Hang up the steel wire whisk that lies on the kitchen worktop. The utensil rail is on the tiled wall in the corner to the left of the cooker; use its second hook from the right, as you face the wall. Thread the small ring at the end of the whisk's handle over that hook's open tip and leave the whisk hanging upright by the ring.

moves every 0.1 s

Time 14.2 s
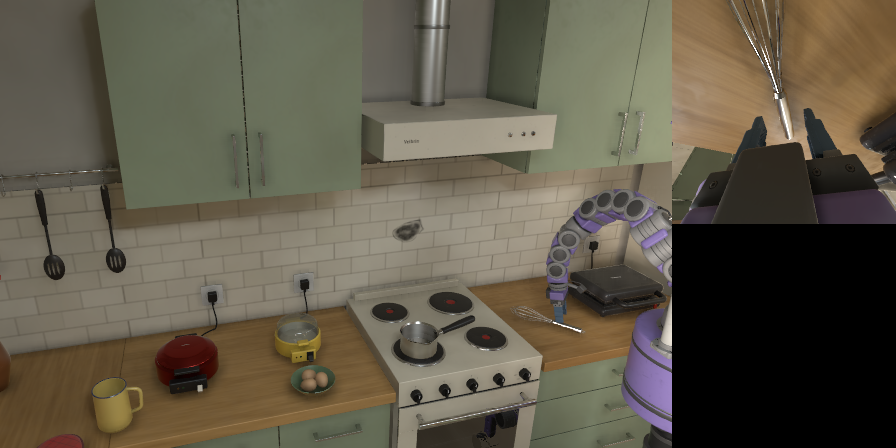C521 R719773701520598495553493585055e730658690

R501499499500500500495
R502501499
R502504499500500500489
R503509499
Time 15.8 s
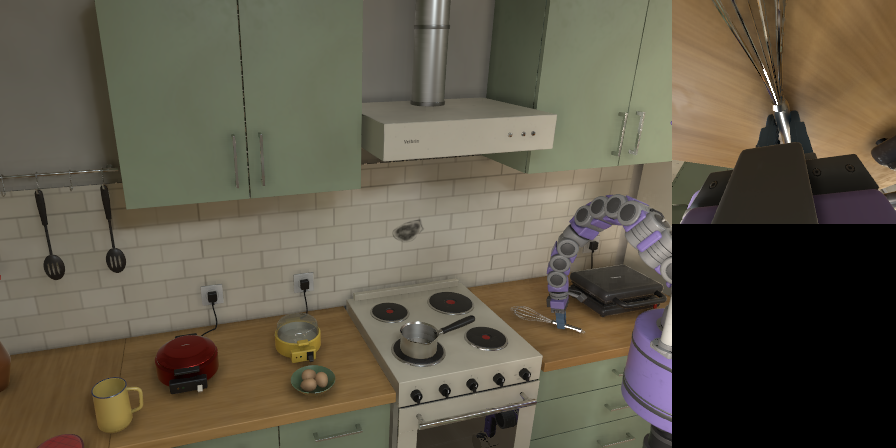C521 R721782700521598494553494585019e728665692

hold
hold
hold
R501494499
R501487499
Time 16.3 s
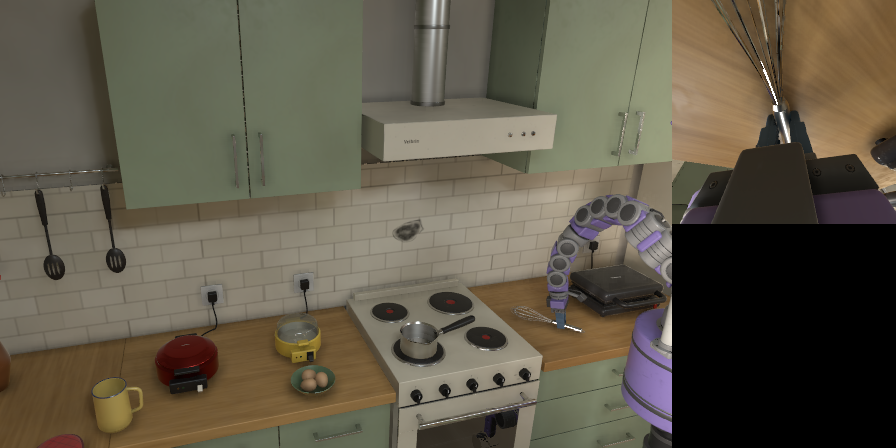C521 R721782700521598494553494585019e728664692

R502476499
R502465499500499501500
R502457499502495503500
R500453500505490506500e525461485
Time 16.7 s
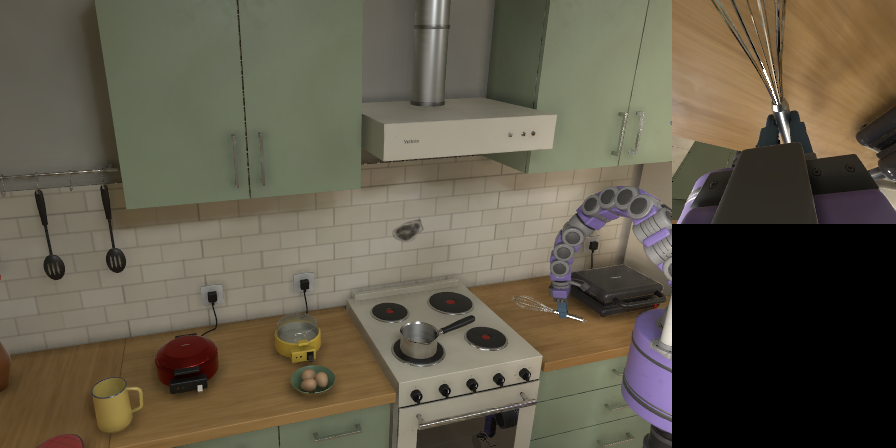C521 R721768701519598497550493586019e734652689

R500452501507485508500
R500451502509482509500
R502450502511481509500
R502450501512481509500
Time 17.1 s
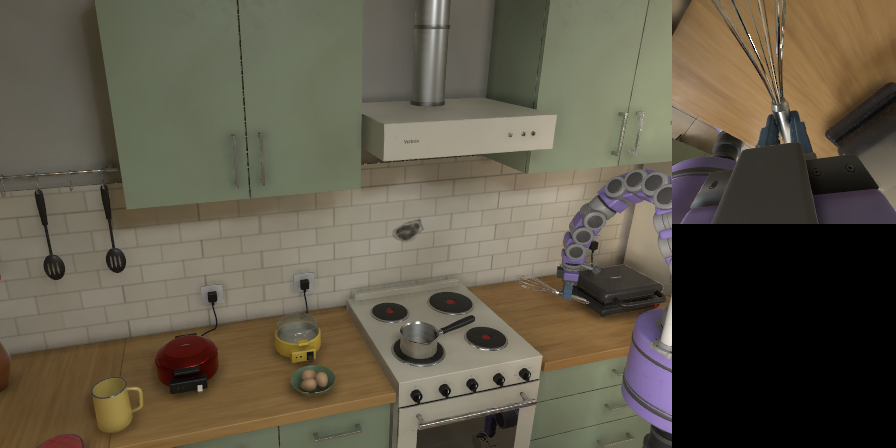C521 R721747701505599514528485595019e746633679

R502450502512480508500
R502451502513480507500
R503453502513482506500e529471468
R503458500512484505500e527477471
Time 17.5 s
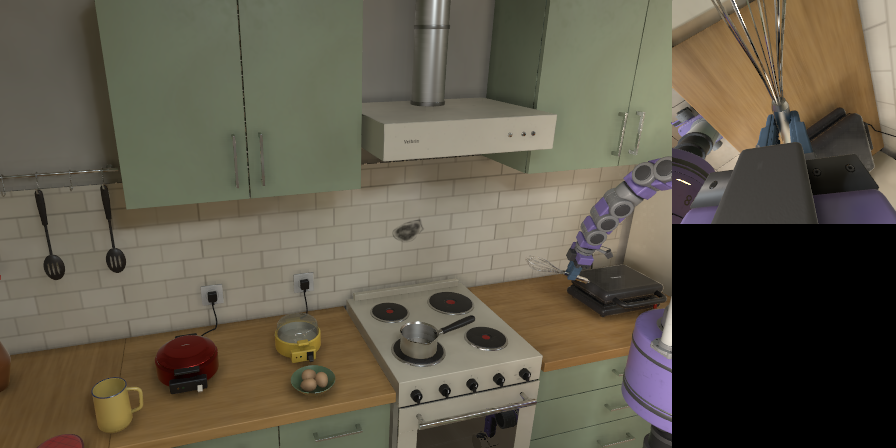C521 R722726702488594532503468595019e758617663

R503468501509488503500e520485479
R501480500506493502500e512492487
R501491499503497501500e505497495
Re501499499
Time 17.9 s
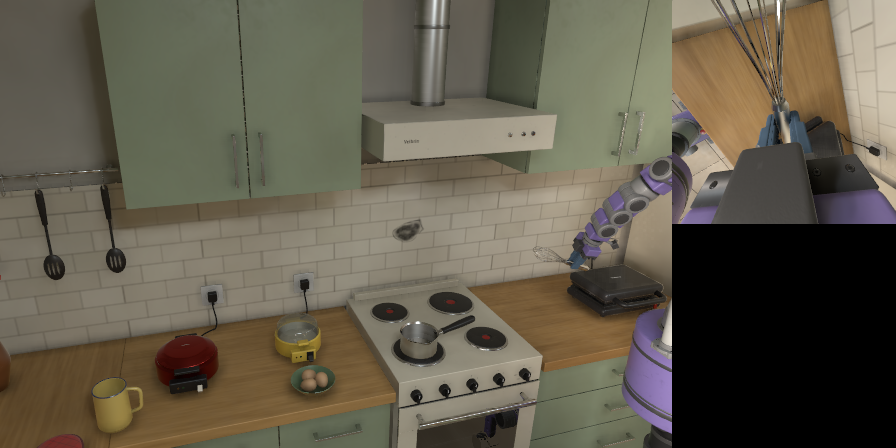C521 R722717703481590539493459591019e764612656

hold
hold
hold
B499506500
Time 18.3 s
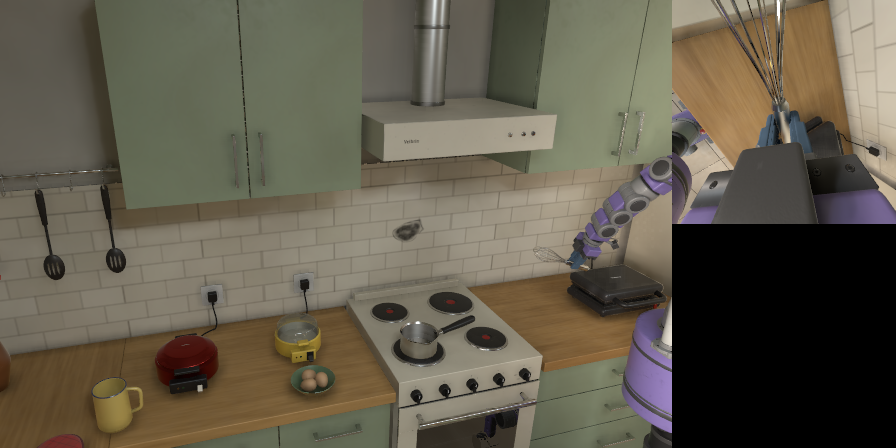C521 R722717703480590539493459591019e764612656

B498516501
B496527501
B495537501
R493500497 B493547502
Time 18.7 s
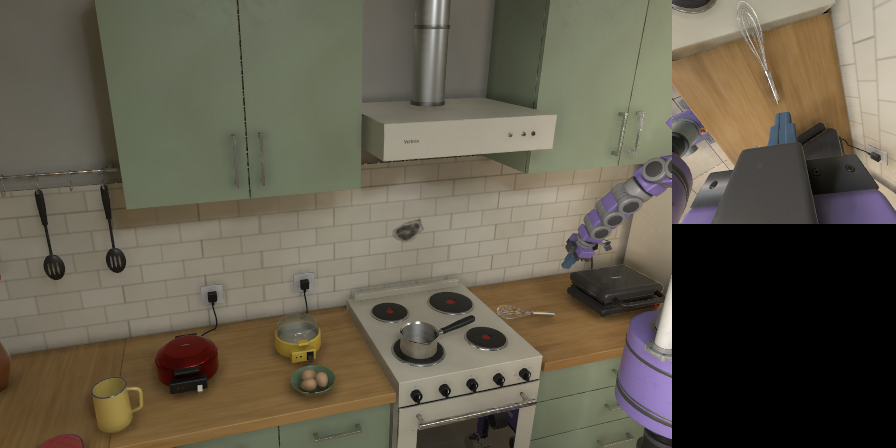C521 R711717698480590539492459591000e752612652

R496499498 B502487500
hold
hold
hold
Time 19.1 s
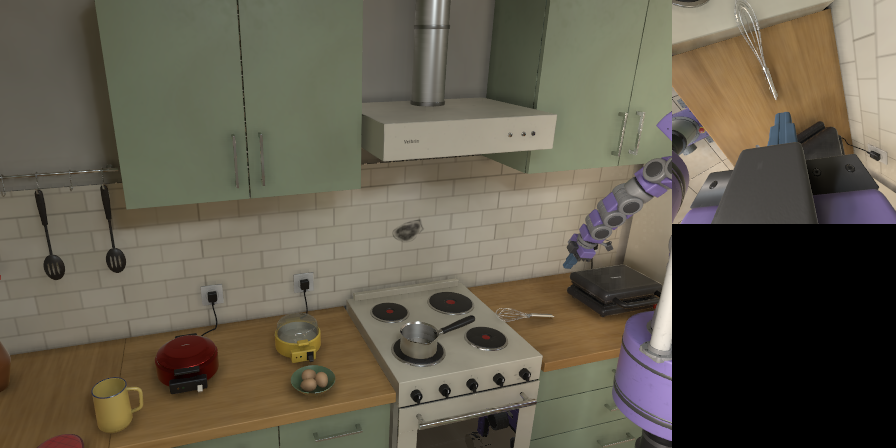C521 R719717701479590539493459591000e761612653

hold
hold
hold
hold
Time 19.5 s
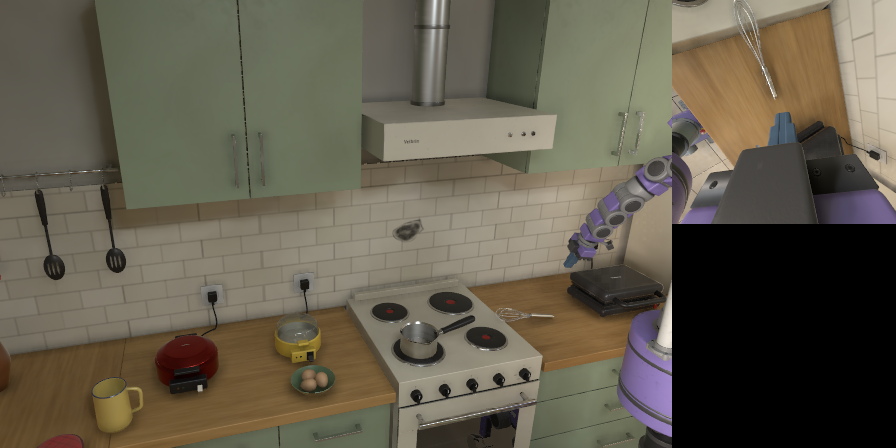C521 R715717700480590539492459591000e757612654

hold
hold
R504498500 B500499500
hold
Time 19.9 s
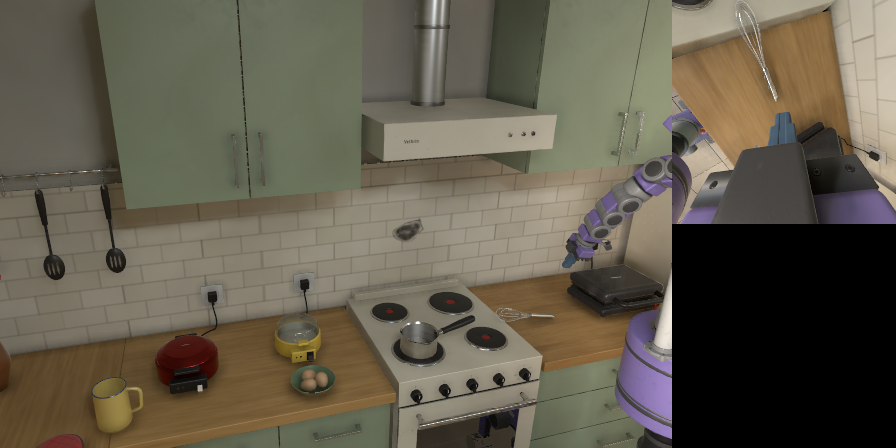C521 R714717700480590539492459591000e757612653

hold
hold
hold
R498504499500500499510
R495510498501500498500
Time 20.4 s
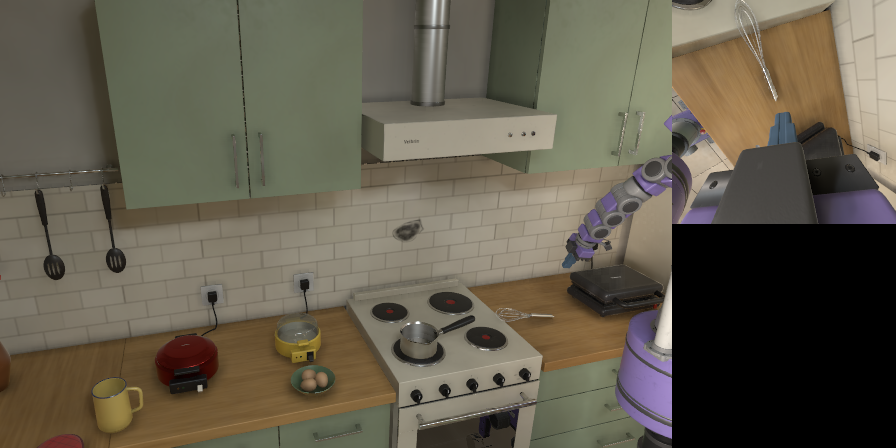C521 R714717700481590539492459591000e755612653

R488520498501500497500e456507500
R483528497501501496511e443515501
R481535498501501494500e439523503
R481540498502501493511e451530513
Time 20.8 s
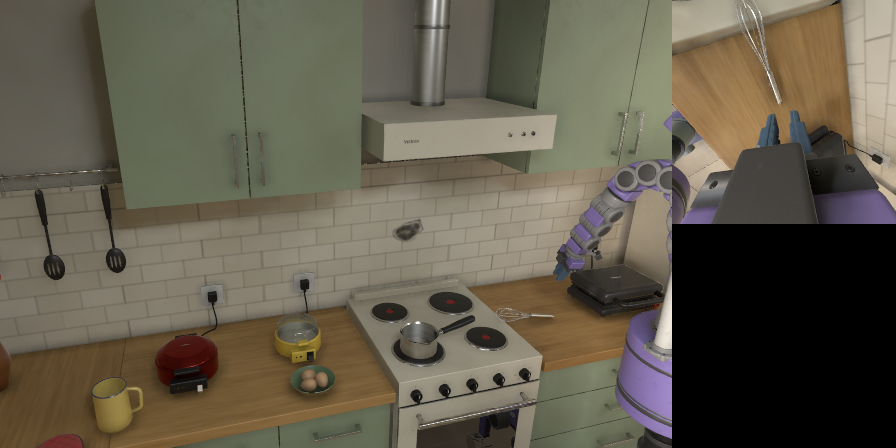C521 R708730700488591541490458590019e732618654

R483543502502501493500e465536524
R485544505502501493512e469540527
R489544508502501493500e469542524
R493542511502501493510
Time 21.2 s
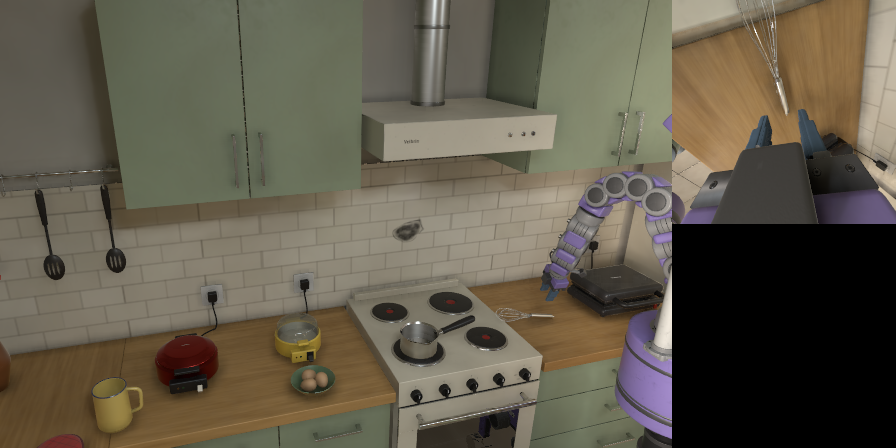C521 R701750702499590543486457589040e716635664

R496540512502501493500
R500536513502501494505
R501528513501501497500
R503521510501501499500
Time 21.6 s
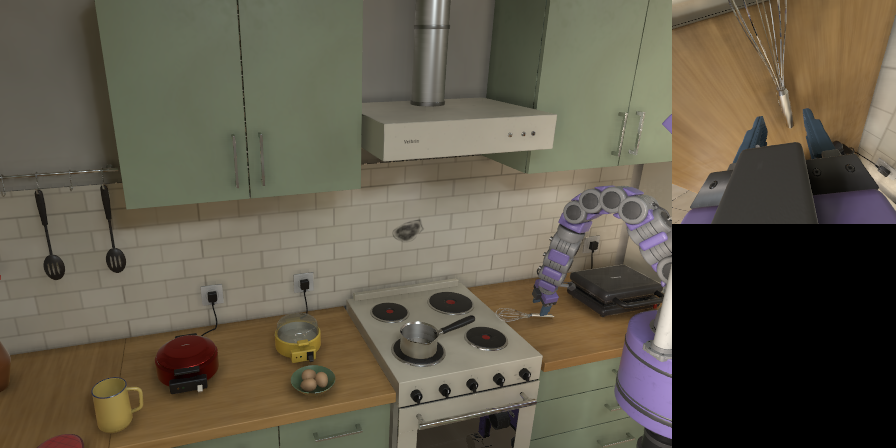C521 R699767707507589544483457589053e706651671

R504513507
R502507504500500500500
R501502502
hold
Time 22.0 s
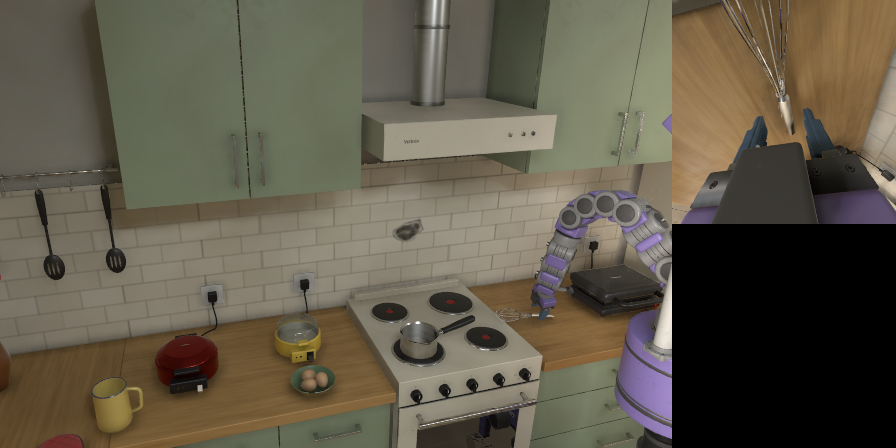C521 R699771709508589544483458589053e705656674

hold
hold
hold
R501501501500500500497
R502505503
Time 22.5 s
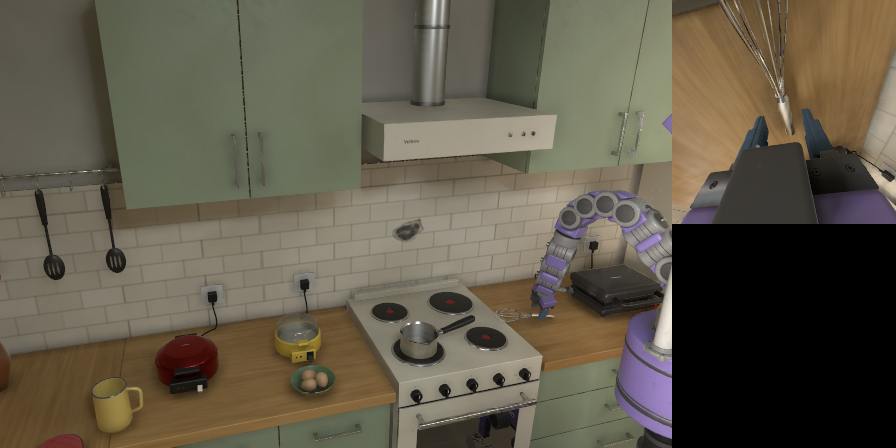C521 R700772710508589544483458589050e705656674

R502510506501500500490
R502514507501500500484
R502515507
R502512506
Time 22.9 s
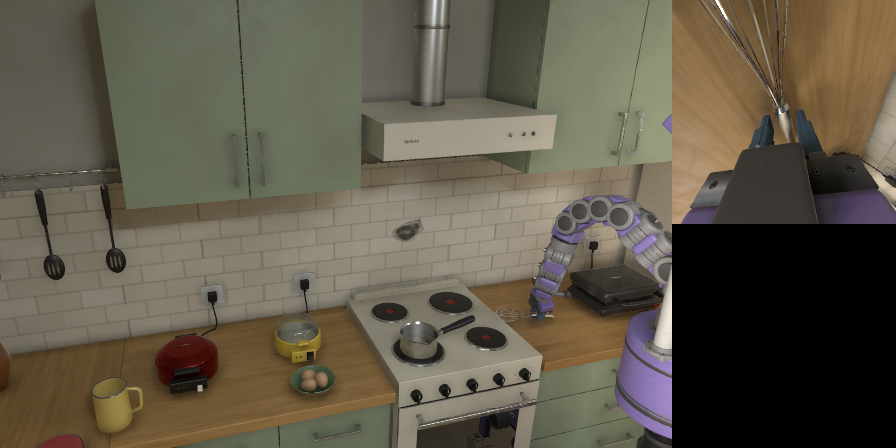C521 R700779713509589545483457589034e704662677

R502507503
R502504501
hold
R501500500500500501497
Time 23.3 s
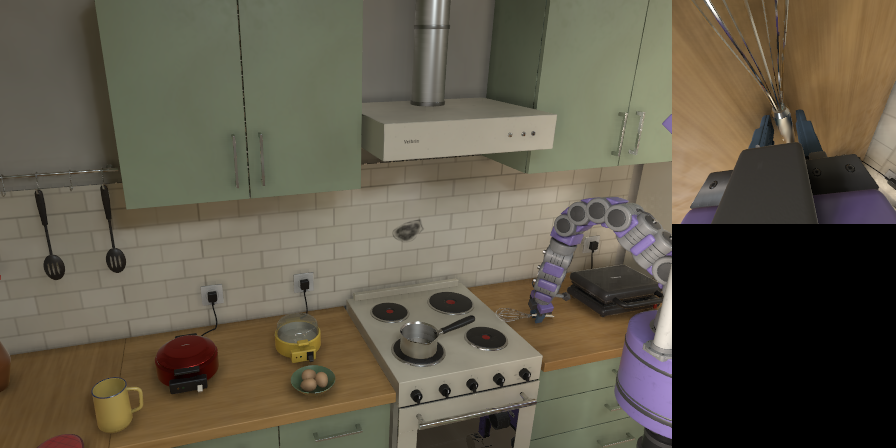C521 R700781714508589545484457589034e704665679

R501499499500500500497
R502499499500500500466
hold
hold
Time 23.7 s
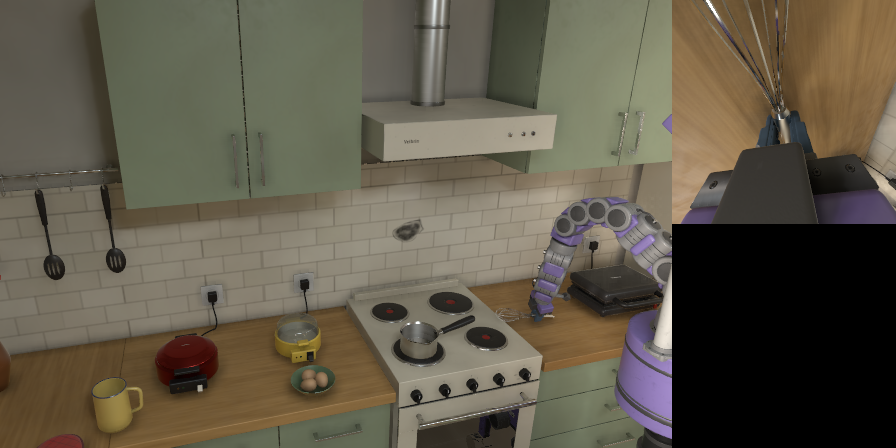C521 R700781714508589545484457589020e704665679

hold
R501498499
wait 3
R501493499
R501486499
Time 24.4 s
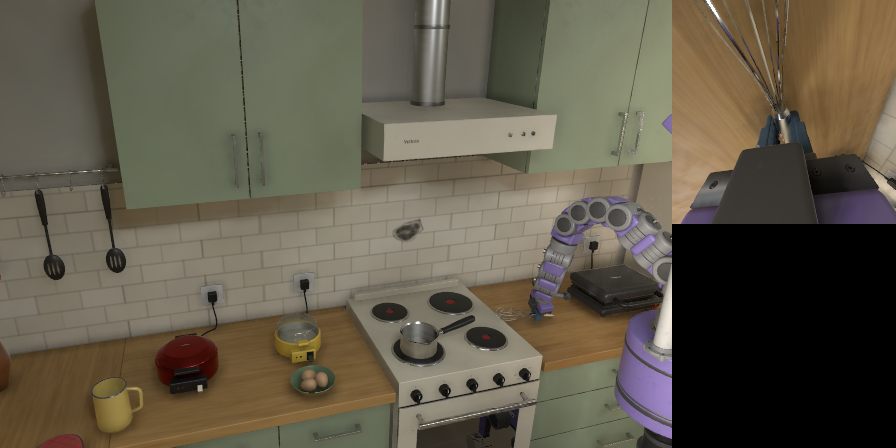C521 R700779714508589545483457589019e704664678

R502475499
R502464499
R503455498500503504500
R505451497499506508500
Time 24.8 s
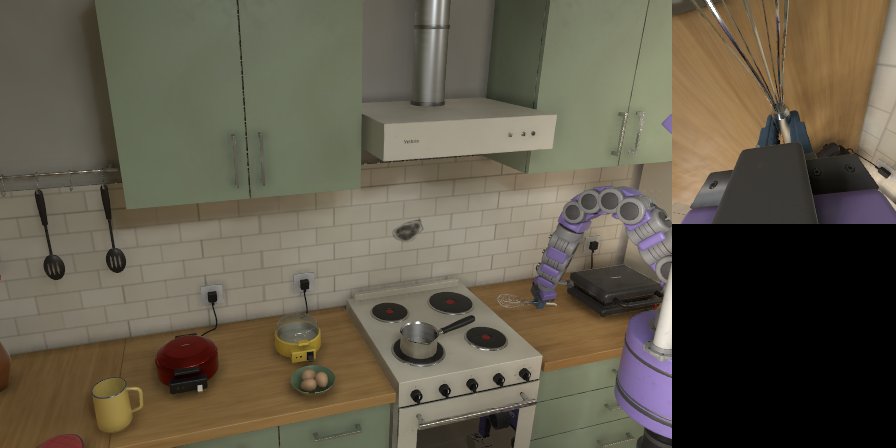C521 R700763713506589544488456589019e708651674

R507450495499509512500e538457494
R509451493499511513500e544459493
R512452490498511514500
R514453489497511514500
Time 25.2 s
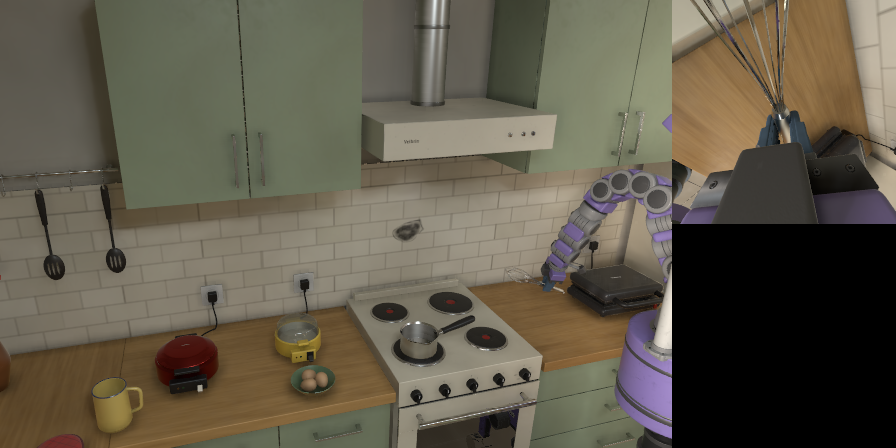C521 R704742710494590543510458590019e726632670

R516454487497511513500
R517456485497510513500
R519460484497510512500e558479484
R519464485496509511500e558486486
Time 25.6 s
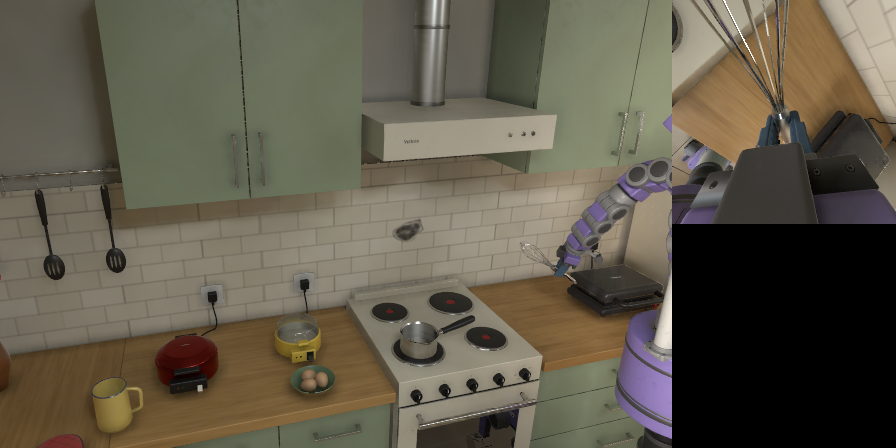C521 R711724704484590541531466589019e749619662

R515473488497506508500e543492489
R510484492498504505500
R504492496
hold
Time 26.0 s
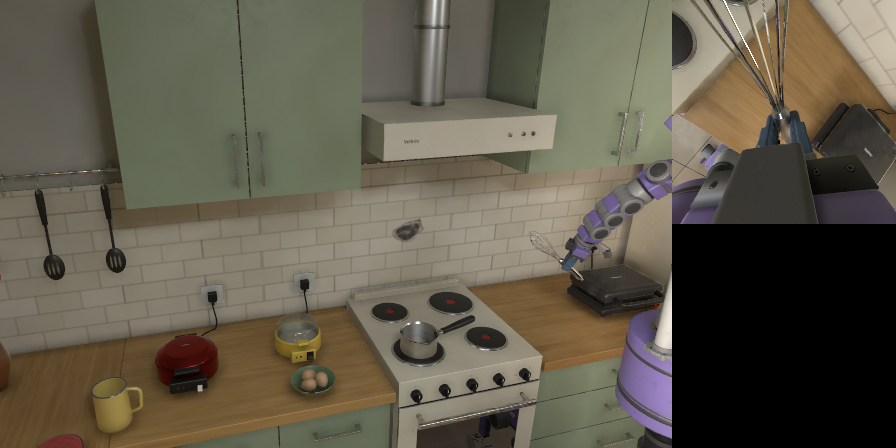C521 R714718701480590539537470588019e762616657

hold
hold
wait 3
R500499499
hold
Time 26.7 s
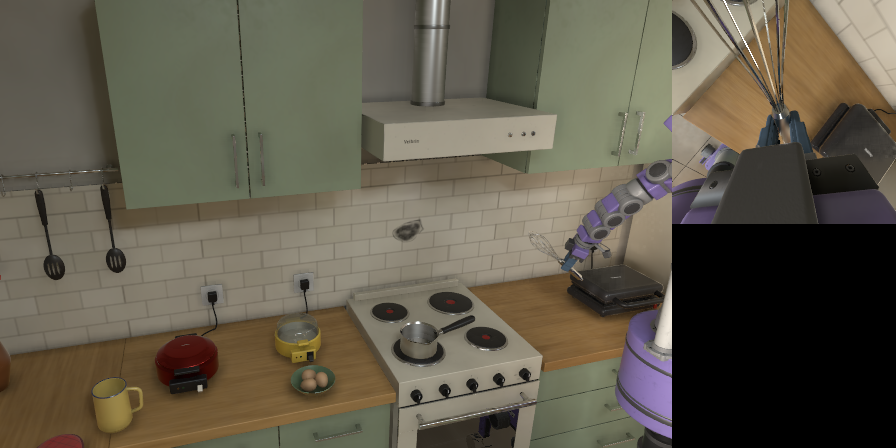C521 R714718701480590539537470588019e762616658

hold
hold
B500503500
B499510500
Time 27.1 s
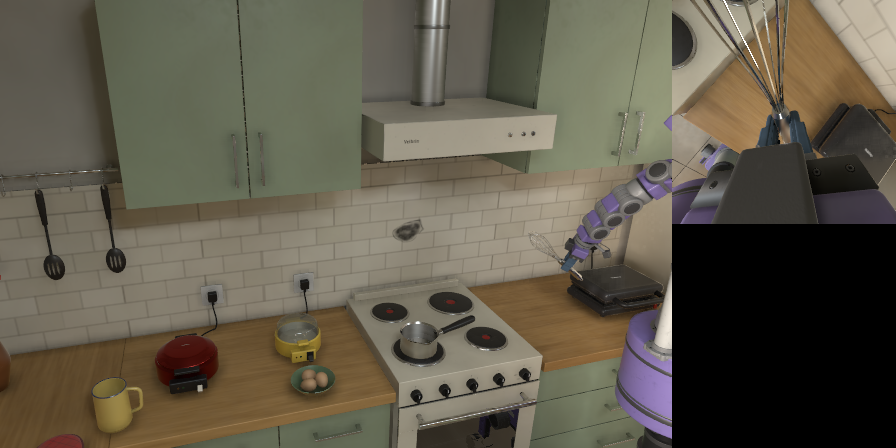C521 R714718701480590539537470588019e762616658

B497521501
B495532501
B494542501
B493550501
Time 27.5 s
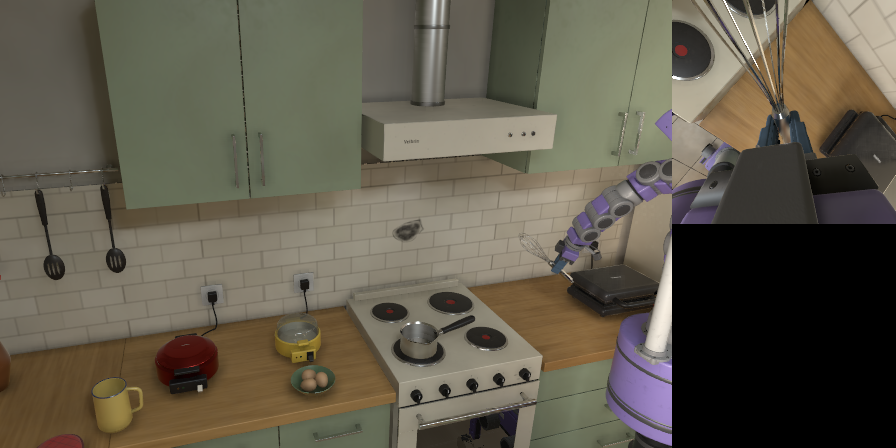C521 R700718695480590539537470588019e748616653

B492557501
B491561501
B491563502
B491564502
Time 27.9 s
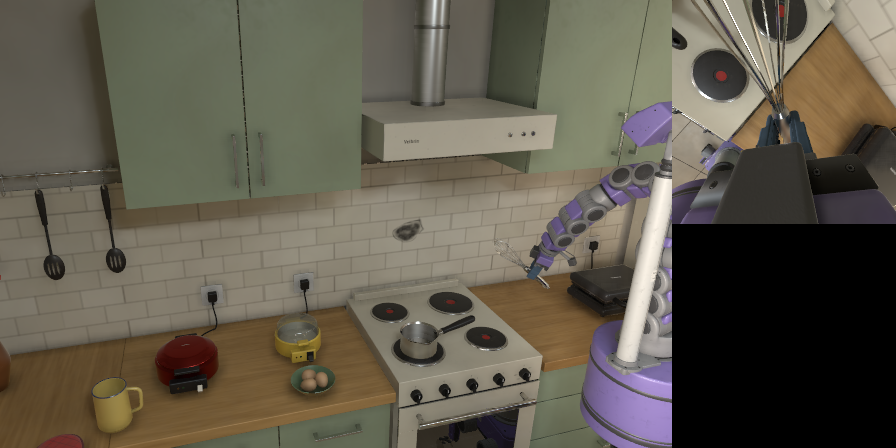C521 R673718684480590539536470588019e723616642

B491563502
B491561501
B492557501
B493551501
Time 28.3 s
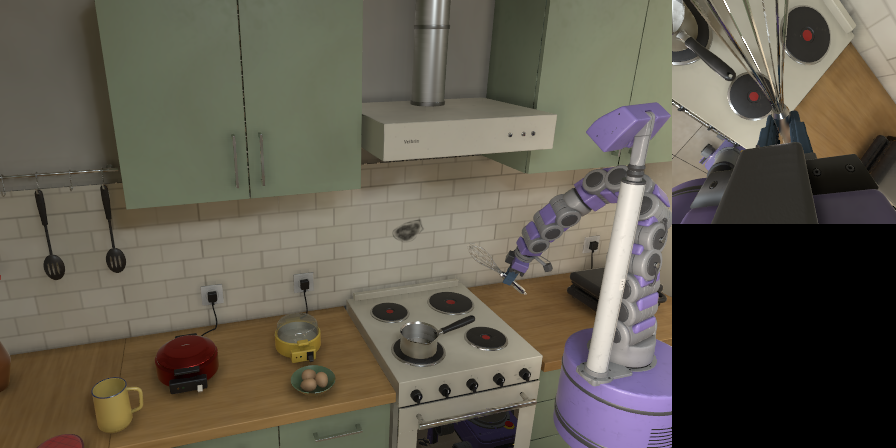C521 R648718673480590539536470588019e700616631

B494543501
B495534501
B496524501
B498513501
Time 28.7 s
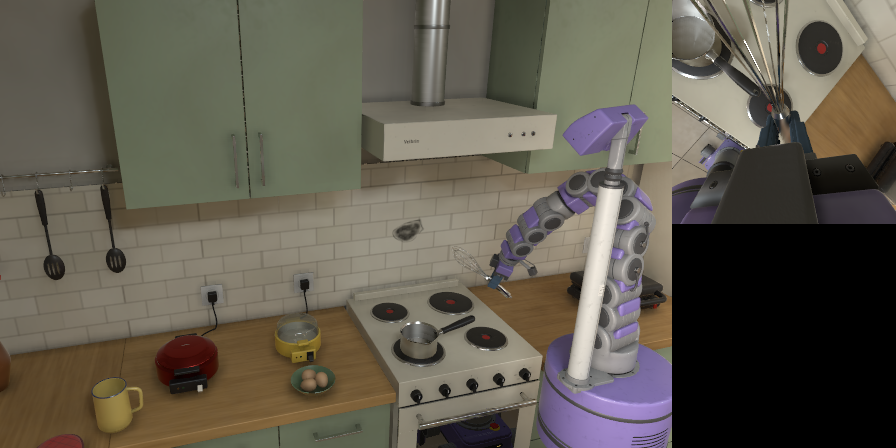C521 R635718667480590539536470588019e686616625

B499505500
B500503500
B501507500
B501513500
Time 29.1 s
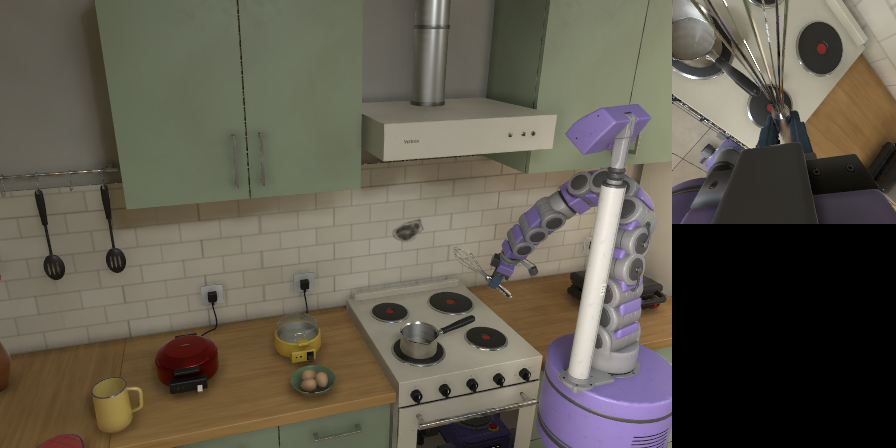C521 R635718667479590539536470588019e684616624

B500519500
B500523500
B501526500
B502529500
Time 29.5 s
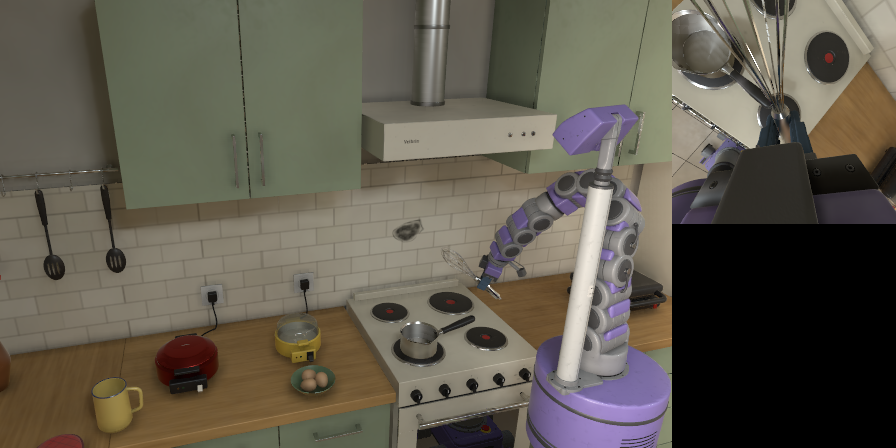C521 R623718664480590539536470588019e673616622

R500499499 B502533500
B501537499
B501541499
B502545500
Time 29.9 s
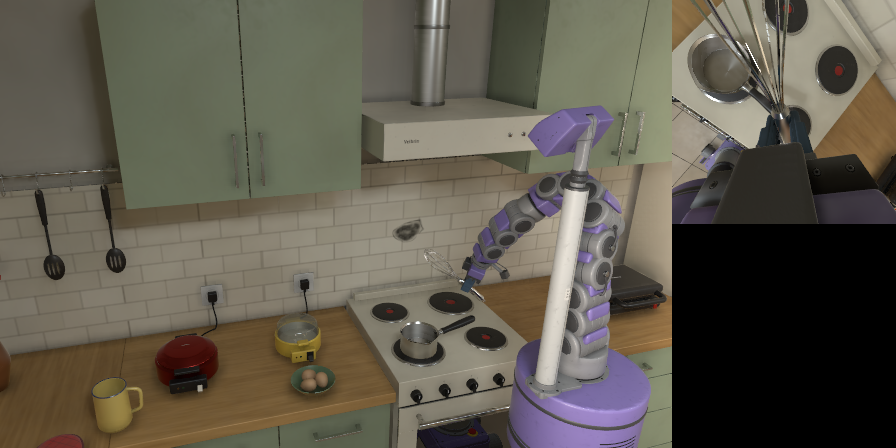C521 R607718660480590539536470588019e657616618

B502548500
B502552500
B502555500
B502558500
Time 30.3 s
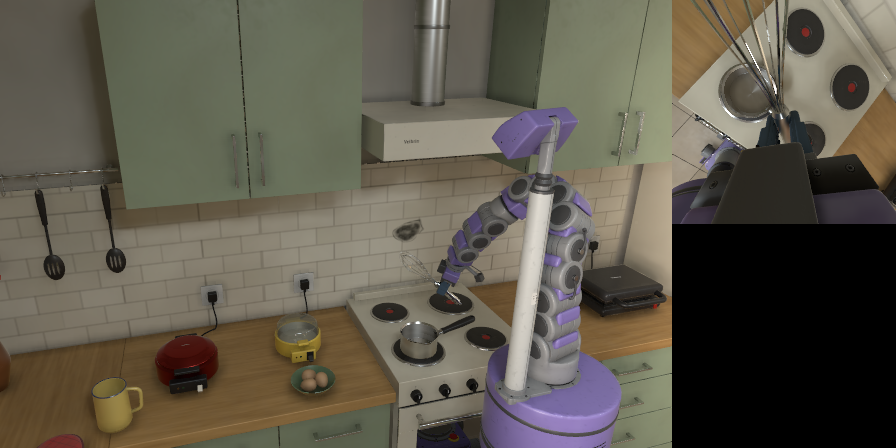C521 R585718655480590539536470588019e635616613

B502561500
B502563500
B502565500
B502568499
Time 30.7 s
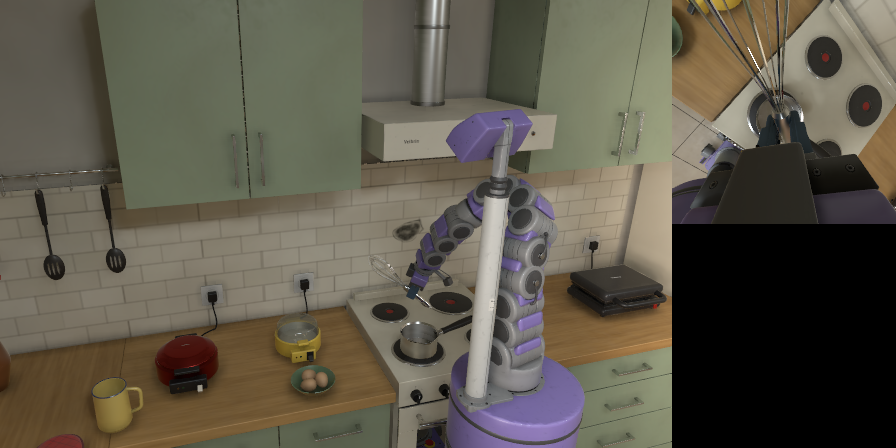C521 R557718648480590539536470588019e609616606

B503569499
B503571500
B503572500
B503573500
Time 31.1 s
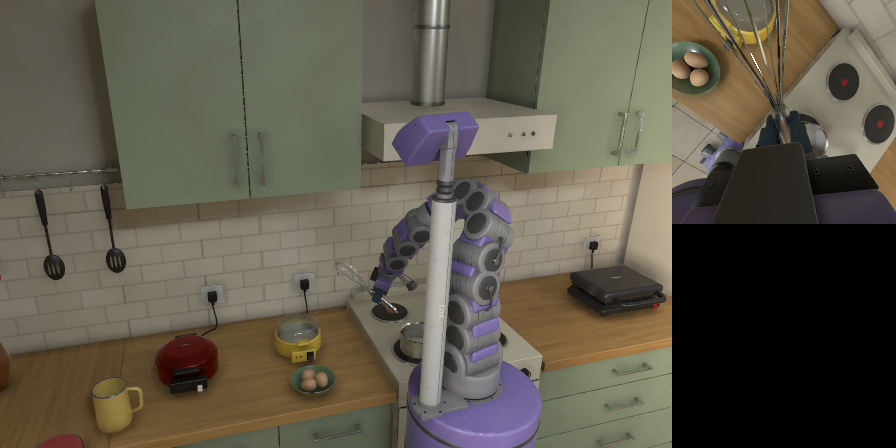C521 R527718641480590539536470588019e578616599

B503574500
B502575500
B502575500
B503575499
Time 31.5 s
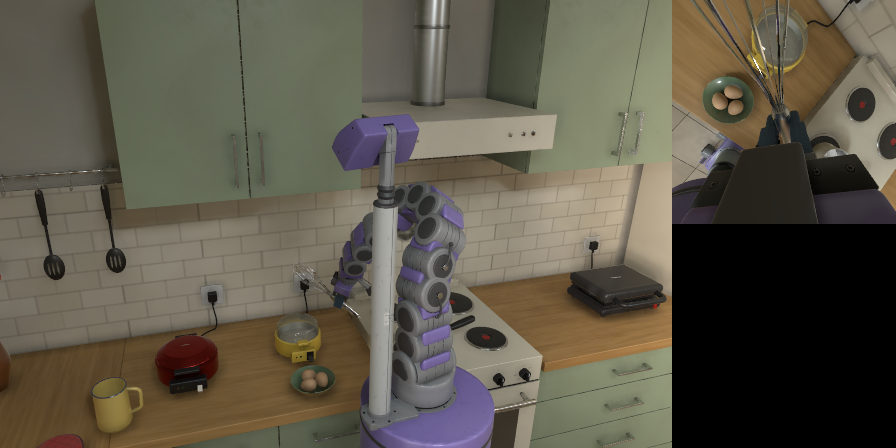C521 R495718633480590539536470588019e547616591

B503574499
B503573500
B502573500
B502572500
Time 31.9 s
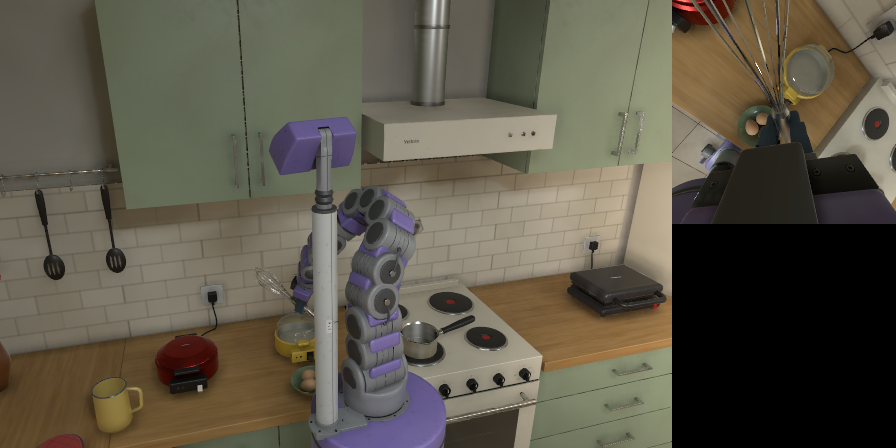C521 R463718626480590539536470588019e515616584

B503571500
B503569500
B502567500
B502565500
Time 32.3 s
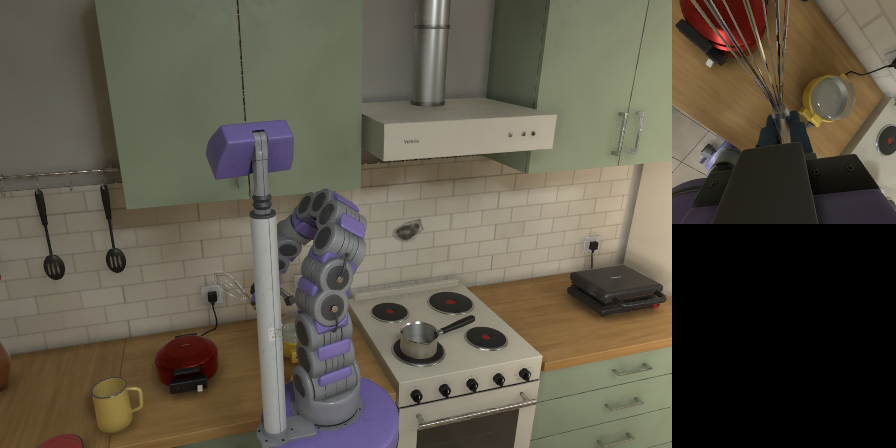C521 R433718619480590539536470588019e485616577

B503563499
B503560499
B502557500
B501554500
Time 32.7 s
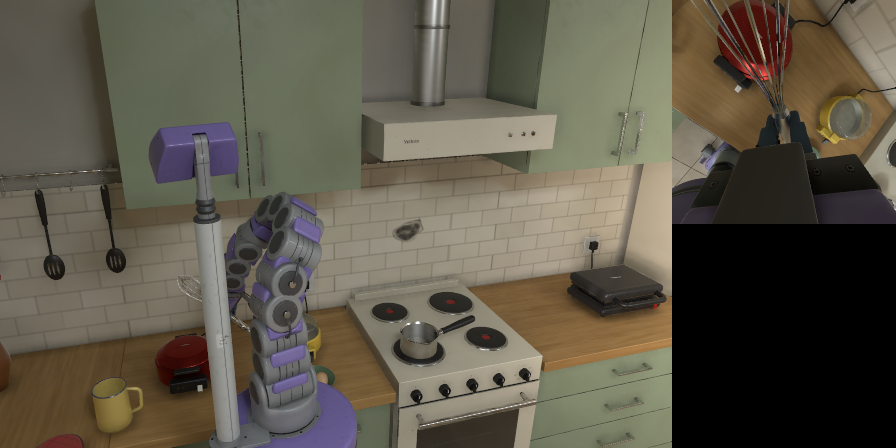C521 R408718613480590539536470588019e460616571

B502552500
B502548500
B502544500
B501541500
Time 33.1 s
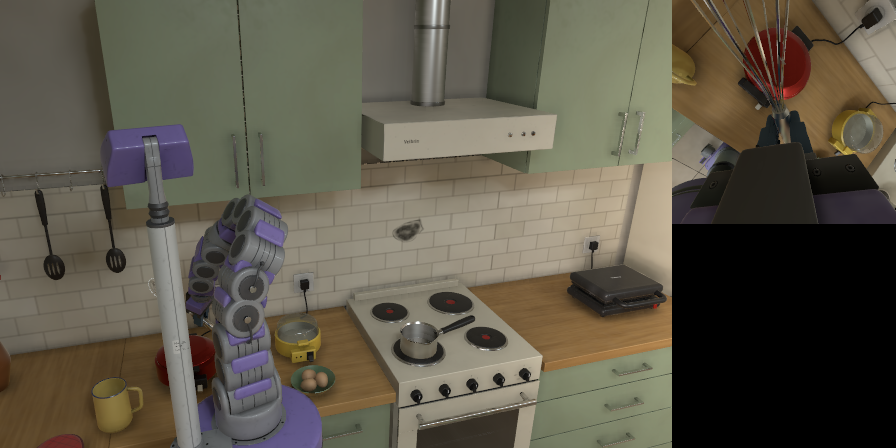C521 R388718608480590539537470588019e439616566

B501537500
B501533500
B501529500
B501525500
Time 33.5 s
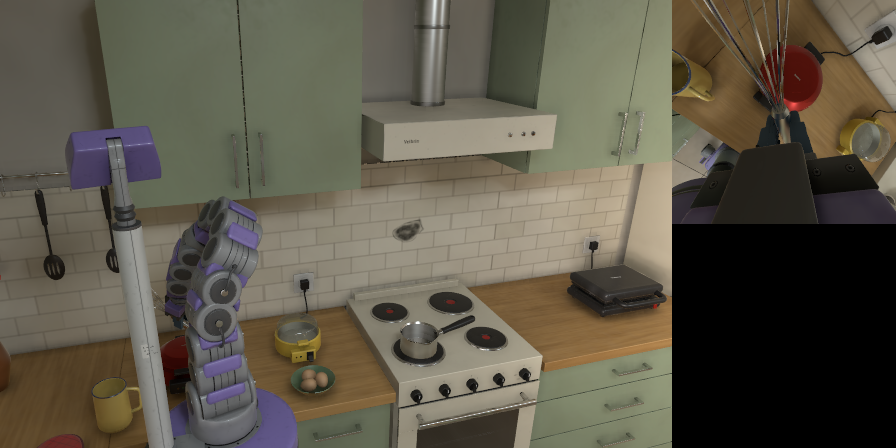C521 R374718605480590539537470588019e424616562

B501521500
B501517500
B501512500
B500507500
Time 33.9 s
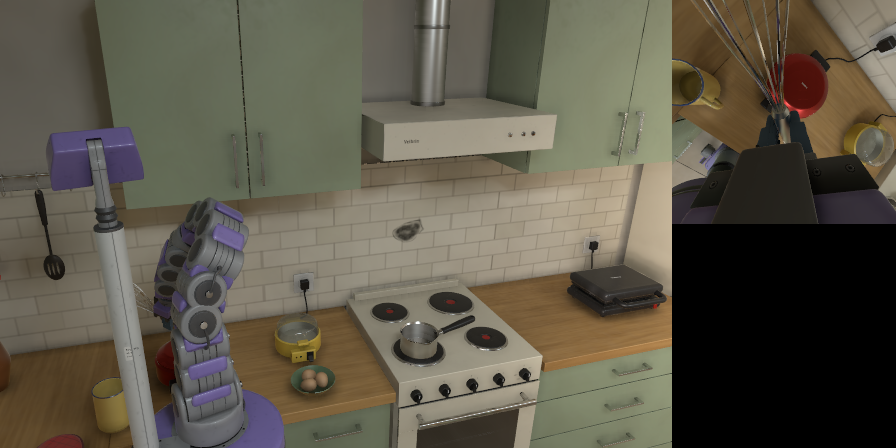C521 R367718604480590539536470588019e417616561

hold
hold
hold
hold
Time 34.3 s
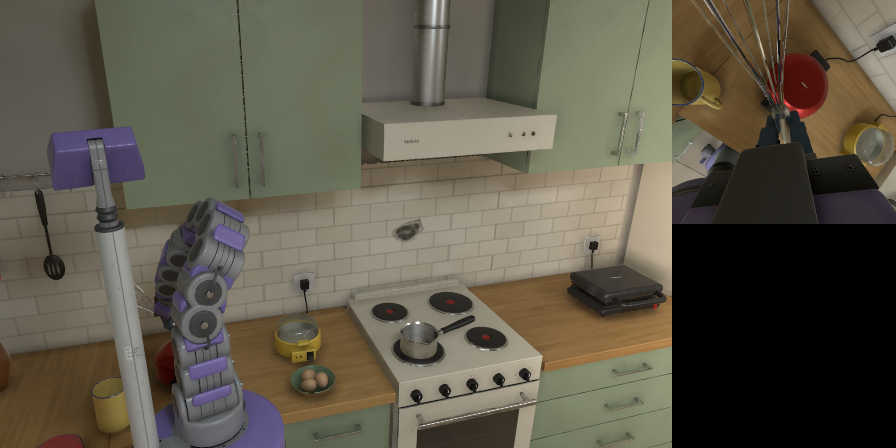C521 R368718604480590539537470588019e417616560

hold
hold
R495494500501498502500
R489488501501496505500
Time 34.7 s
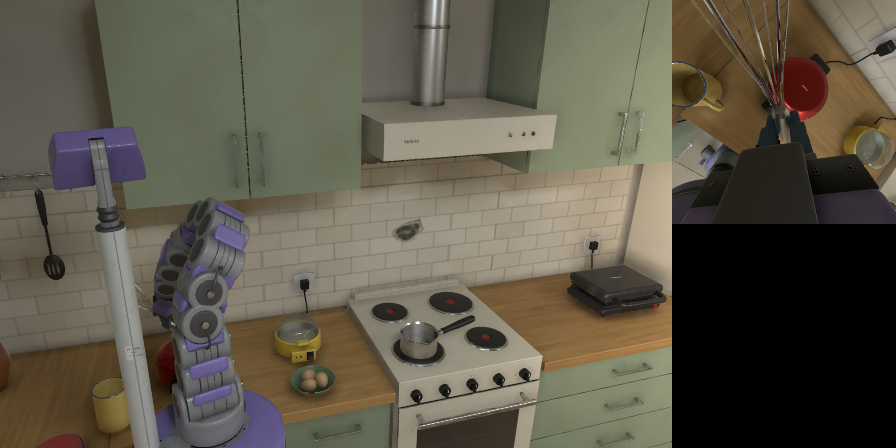C521 R366717604478589539535470589019e416616560

R479480501501492509500
R469472502502488514500
R463466504504486518500
R461462506505486521500
